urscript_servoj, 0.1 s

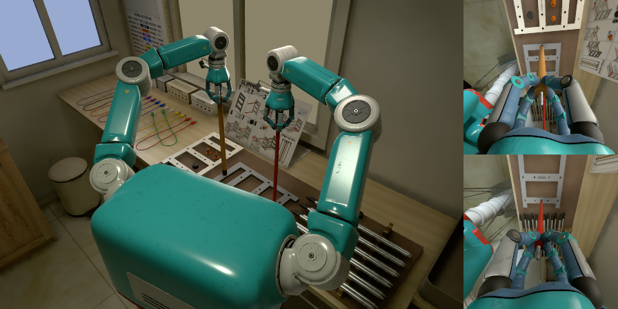R joints 122 30 -85 66 -57 97 -55, 459 -19 391, -1 0 -100, 46 -89 0, 6, tips 0 -10 121, 7 0 120, 0 9 120, -14 0 121. L joints 119 51 -98 63 -58 98 58, 540 244 391, 0 1 -100, 91 41 0, 13, tips 0 12 122, 11 0 123, 0 -15 123, -16 0 123. Torso joints 443. Base. Camera -363 -321 946, 69 40 -61, 48 -88 -3
servoj([2.1355, 0.5149, -1.4773, 1.1582, -0.9880, 1.6955, -0.9554]) # right
rq_move(242) # right
set_thumb([0.000, -0.010, 0.121]) # right
set_index([0.007, 0.000, 0.120]) # right
set_middle([0.000, 0.009, 0.120]) # right
set_ring([-0.014, 0.000, 0.121]) # right
servoj([2.0749, 0.8923, -1.7067, 1.1030, -1.0204, 1.7165, 1.0156]) # left
rq_move(228) # left
set_thumb([0.000, 0.012, 0.122]) # left
set_index([0.011, 0.000, 0.123]) # left
set_middle([0.000, -0.015, 0.123]) # left
set_ring([-0.016, 0.000, 0.123]) # left
set_torso([0.443])
set_base([0.000, 0.000, 0.0000])

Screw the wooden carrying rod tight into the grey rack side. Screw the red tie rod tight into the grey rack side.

servoj([2.1710, 0.5112, -1.5431, 1.1577, -0.9362, 1.6635, -0.4766]) # right
rq_move(255) # right
set_thumb([0.000, 0.000, 0.115]) # right
set_index([-0.009, -0.002, 0.109]) # right
set_middle([-0.001, -0.006, 0.110]) # right
set_ring([0.007, -0.002, 0.109]) # right
servoj([2.0368, 0.8937, -1.6291, 1.1098, -1.0684, 1.7472, 0.5355]) # left
rq_move(255) # left
set_thumb([0.000, -0.003, 0.114]) # left
set_index([-0.012, -0.001, 0.108]) # left
set_middle([0.000, 0.010, 0.108]) # left
set_ring([0.009, -0.001, 0.108]) # left
set_base([0.000, 0.000, 0.0005])
